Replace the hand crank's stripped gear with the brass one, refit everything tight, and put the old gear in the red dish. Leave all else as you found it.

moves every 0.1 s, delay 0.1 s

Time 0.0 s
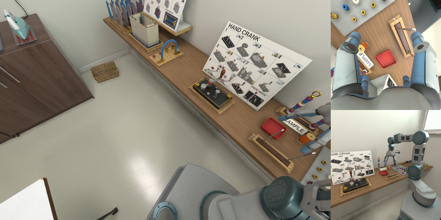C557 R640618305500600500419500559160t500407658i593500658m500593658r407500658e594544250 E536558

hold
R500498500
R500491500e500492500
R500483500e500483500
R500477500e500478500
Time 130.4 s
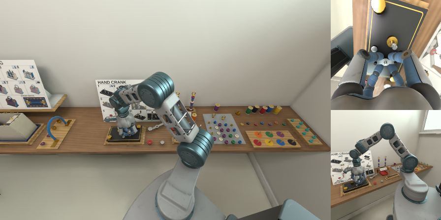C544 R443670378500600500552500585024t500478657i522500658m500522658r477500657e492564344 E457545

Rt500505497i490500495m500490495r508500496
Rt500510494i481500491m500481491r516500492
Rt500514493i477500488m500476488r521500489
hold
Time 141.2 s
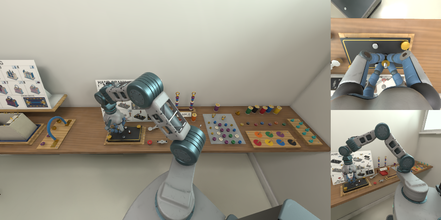C544 R428663378500600500428500570016t500483657i517500657m500518657r482500657e483565345 E457545

R504473500e509494496
R508481500e510492496
R518489501
R530494501
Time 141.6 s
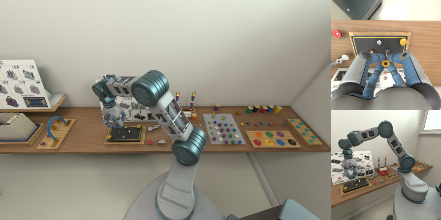C544 R431651378500600500428500570016t500483657i517500657m500518657r482500657e488562343 E457545

R542499500
R549502500
R552504501
R552505501
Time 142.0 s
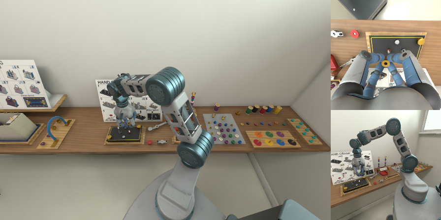C544 R449651378500600500428500570016t500483657i517500657m500518657r482500657e500557340 E457545

R552508501
R552510500
R552512500
R550514500t500514493i480500489m499478487r522500487
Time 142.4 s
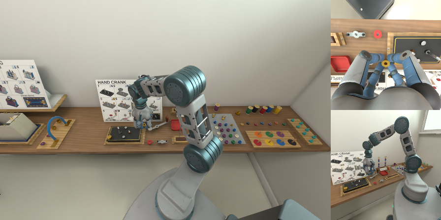C544 R471655378500600500428500570016t500483657i517500657m500518657r482500657e514554335 E457545

R549518501
R547522501500501499500
R542526500
R535529500e511508503
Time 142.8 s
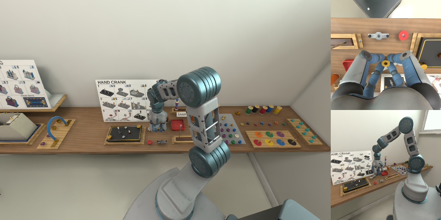C544 R492664379500600500429500570016t500483657i517500657m500518657r482500657e523553333 E457545

R524529500
R514526500
R505520500500500500500
R501513500
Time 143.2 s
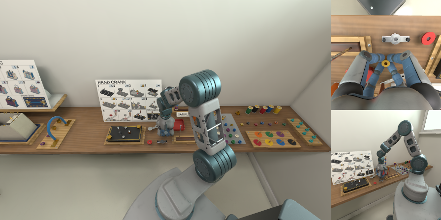C544 R501676379500600500429500570016t500483657i517500657m500518657r482500657e526557336 E457545

R500506500
hold
hold
hold
Rt500507497i490500495m500488494r512500494
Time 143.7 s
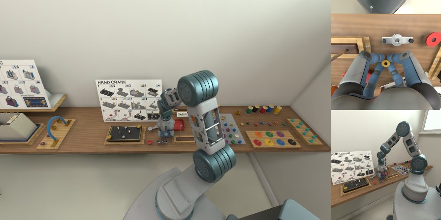C544 R501678379500600500429500570016t500483657i517500657m500518657r482500657e525558338 E457545

Rt500499500i501500500m500499500r501500500
Rt500498500i502500500m500502500r498500500
Rt500496500i504500500m500504500r496500500
Rt500492500i508500500m500509500r491500500
Rt500492500i508500500m500508500
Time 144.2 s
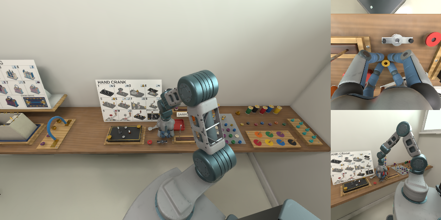C544 R501678379500600500429500570021t500480657i520500657m500520658r479500658e525558338 E457545

Rt500495500r495500500
hold
hold
hold
R500489500
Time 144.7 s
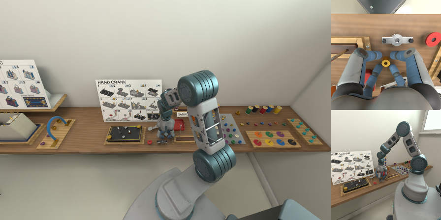C544 R501678379500600500429500570037t500472657i528500657m500528658r472500658e525558338 E457545

R500478500
R496471499500503500500
R491469499500508500500
R479470498500516500500
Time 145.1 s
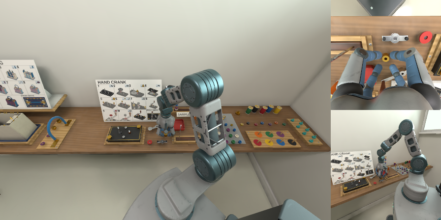C544 R500670378500600500430500572037t500472657i528500657m500528658r472500658e527555334 E457545

R467472496500525500500
R457476495500532499500
R451480494500537499500
R448485493500540500500
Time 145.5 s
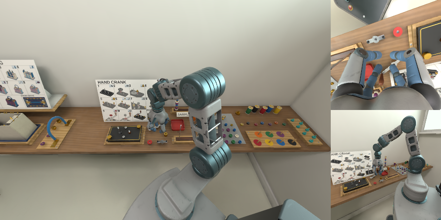C544 R490659377500600501452499588037t500472657i528500657m500528658r472500658e524552330 E457545

R447488493501542500500
R447491494501542500500e472507509
R446493494501542500500
R447495493501543501500
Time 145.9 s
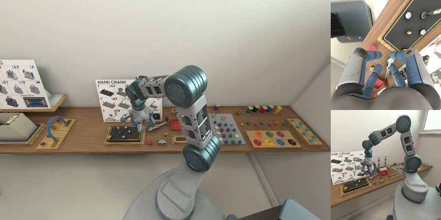C544 R465652374502600501518499598037t500472657i528500657m500528658r472500658e513553333 E457545

R445496493502543501500
R446498493502542500500
R446500493502542501500
R447502494502541501500
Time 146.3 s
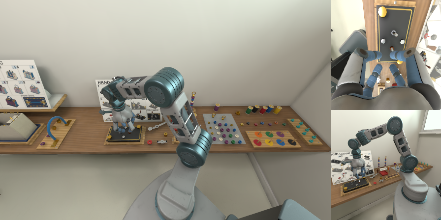C544 R442651371503600502572497569037t500472657i528500657m500528658r472500658e497557337 E457545

R451503494502539501500e462515505
R458506494502534501500e468516503
R466507495501527501500
R477508497501518501500
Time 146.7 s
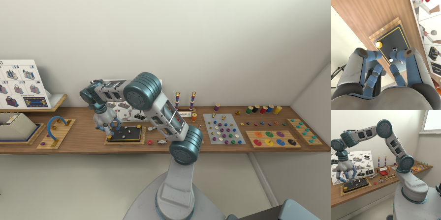C544 R423652369504600502597496524037t500472657i528500657m500528658r472500658e481563339 E457545

R487508499501510501500
R495504499501505501500
R499501500
hold
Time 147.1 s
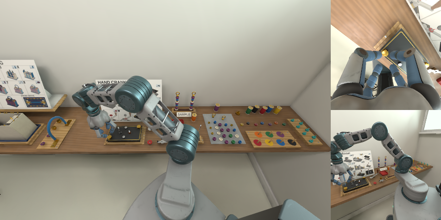C544 R414655368504600503600496500037t500472657i528500657m500528658r472500658e475566340 E457545

hold
hold
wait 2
R501511500500506500500
R501523500500512500500
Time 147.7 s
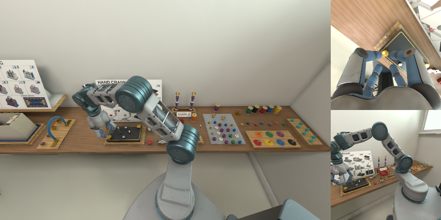C544 R414656368503600503600497499037t500472657i528500657m500528658r472500658e475566340 E457545

R500528501500510500500
R500526501500505501500
R501521500
R501514500
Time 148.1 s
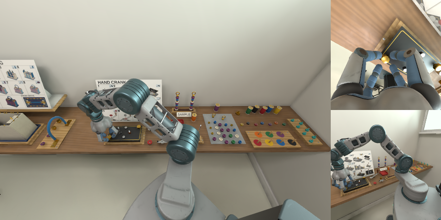C544 R415667368504600502599497487037t500472657i528500657m500528658r472500658e472569341 E457545

R500507500
hold
hold
hold
Rt500505500i496500500m500494500r505500500
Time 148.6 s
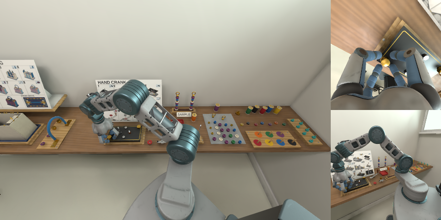C544 R415670368503600502599497487037t500472657i528500657m500528658r472500658e471571342 E457545

hold
Rt500505500i496500500m500494500r505500500
Rt500505500i496500500m500494500r505500500
Rt500505500i496500500m500494500r505500500
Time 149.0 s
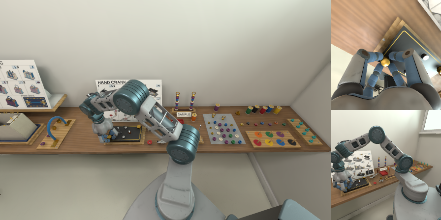C544 R415670368503600502599497487025t500478657i524500657m500522658r477500658e471571342 E457545

Rt500501500i496500501m500494500r501500500
Rt500499499i496500500m500499499
Ri495500500
Rt500507497i492500496m500489495r510500496
Rt500519491i475500485m500471484r528500485
